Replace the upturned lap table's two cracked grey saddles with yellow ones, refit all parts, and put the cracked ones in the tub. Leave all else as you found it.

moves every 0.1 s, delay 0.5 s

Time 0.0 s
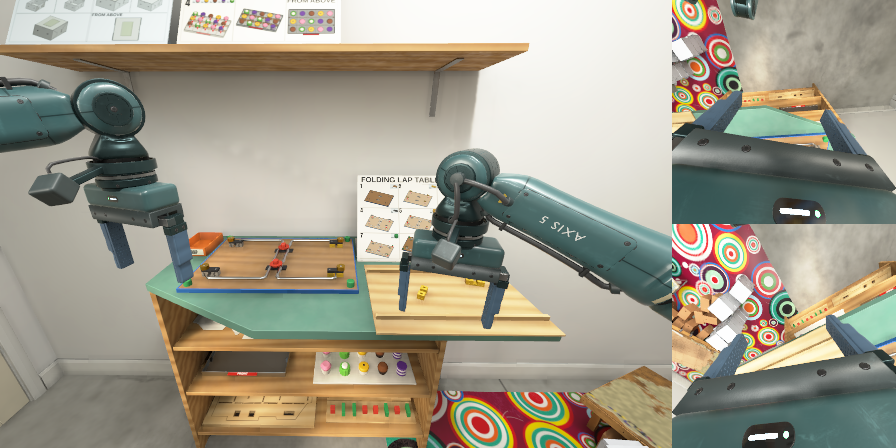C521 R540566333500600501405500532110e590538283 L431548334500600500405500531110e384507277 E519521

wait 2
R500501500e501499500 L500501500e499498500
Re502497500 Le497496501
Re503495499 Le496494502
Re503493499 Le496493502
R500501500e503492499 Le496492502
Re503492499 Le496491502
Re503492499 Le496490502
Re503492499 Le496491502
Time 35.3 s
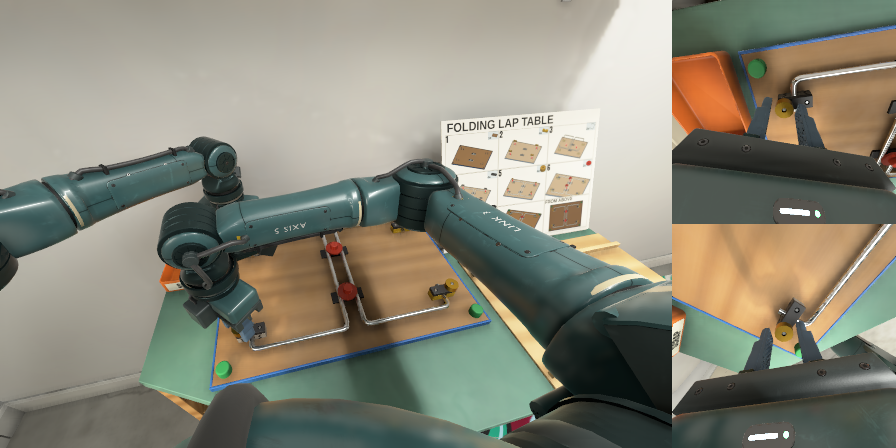C542 R457604305500600500583500444025e529551328 L446604353500600501599500483025e411539287 E481541

R500500500499446500500 L500500501499446500500e502498501
R500500500499446500500 L500500500499446500500
R500500500499446500500 L500500500500446500500
R500500500499446500500 L500500500499446500500e501499501
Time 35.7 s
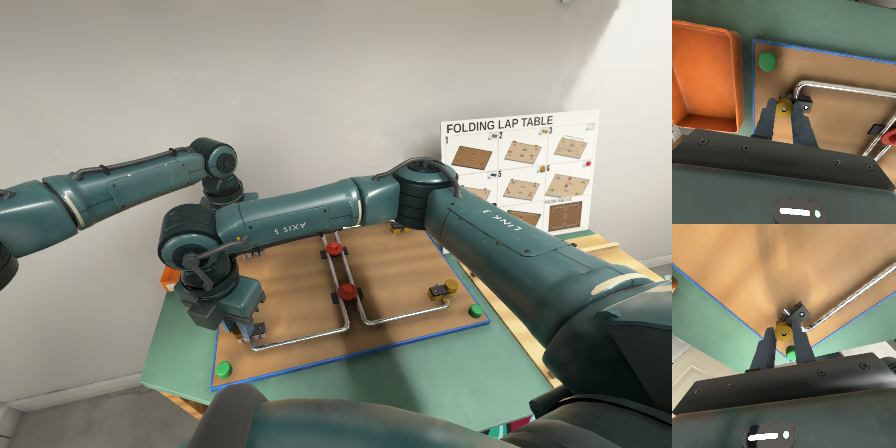C542 R457604305500600500599500490023e529549328 L447605353500600500595500531022e411539288 E481541

R500500500499446501500 L500500501499446500500
R500500500499445501500 L500500501499445500500
R500500500499446501500 L500500500499446500500e501496501
R500500500499446501500 L500500500499446500500
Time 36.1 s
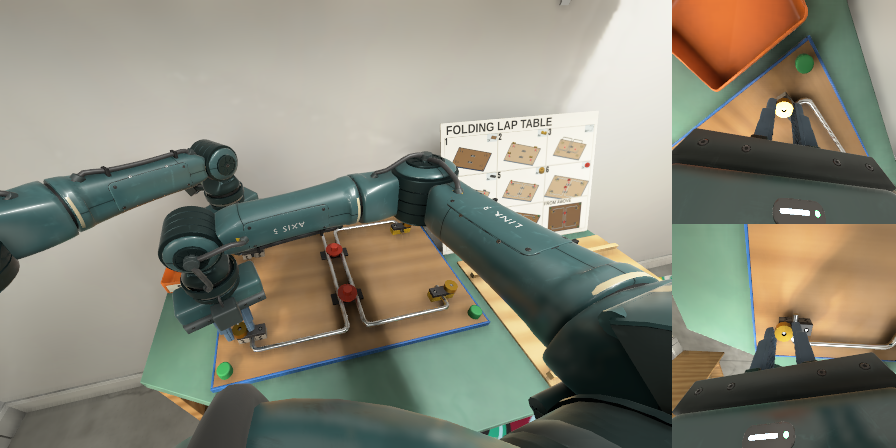C542 R457605305501600500575500567023e529547328 L447605353500600500541500591022e411540287 E481541

R500500500499445500500 L500500500499445500500
R500500500499446500500 L500500500499446500500
R500500500498445500500 L500500500499445500500e501498501
R500500500498446500500 L500500501499446500500
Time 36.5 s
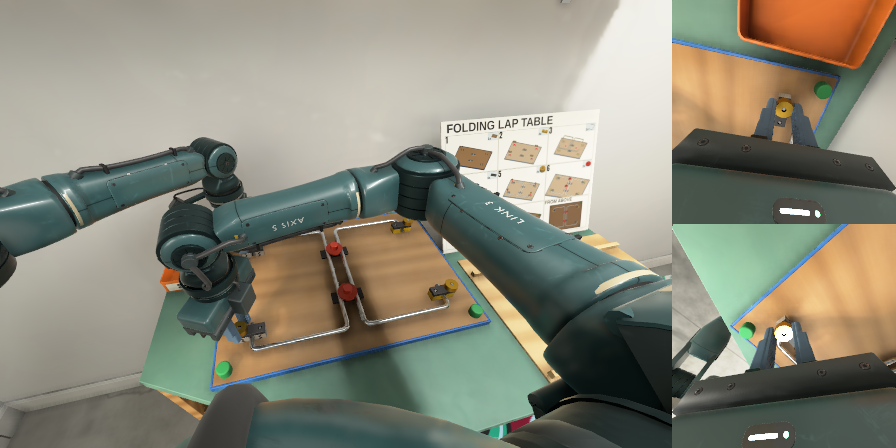C542 R457604305500600501502499600023e529545328 L447604353500600500461500592022e411538288 E481541

R500500500499447500500 L500500501499446500500
R500500500499446500500 L500500501500446500500e500497500
R500500500499445500500 L500500500500445500500
R500500500499446500500e499498500 L500500500500446500500e500497500
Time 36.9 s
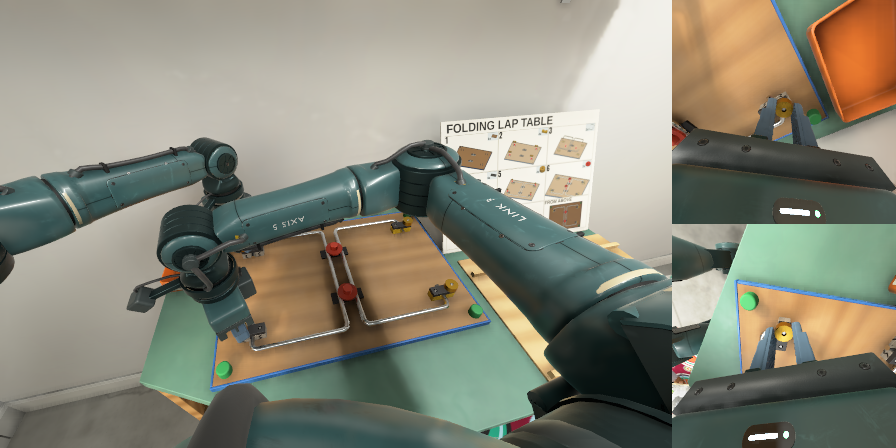C542 R457604305500600501427500568023e529544328 L446604353500600500405499532022e411538288 E481541

R500500500499445500500 L500500501500446500500
R500500500500446500500 L500500501500446500500
R500500500500445500500 L500500501500445500500e501496500
R500500500499446500500 L500500500500446500500
